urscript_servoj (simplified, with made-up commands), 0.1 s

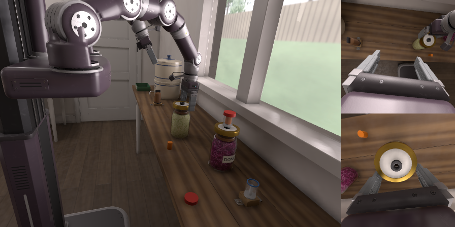R joints -30 63 15 55 1 46 29, 512 75 913, -1 1 -100, 0 100 1, 94. L joints 25 5 14 136 83 16 66, 386 275 1101, 46 -8 -89, -17 -98 0, 94. Torso joints 809. Base. Camera 123 -784 1219, 31 88 -35, 95 -31 7
right: servoj([-0.5227, 1.1015, 0.2700, 0.9679, 0.0177, 0.8054, 0.5102])
right: rq_move(0)
left: servoj([0.4340, 0.0855, 0.2407, 2.3719, 1.4401, 0.2732, 1.1535])
left: rq_move(0)
set_torso([0.809])
set_base([0.000, 0.000, 0.0000])

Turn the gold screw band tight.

right: servoj([-0.5455, 1.1143, 0.2631, 0.9495, 0.0168, 0.8162, 0.0801])
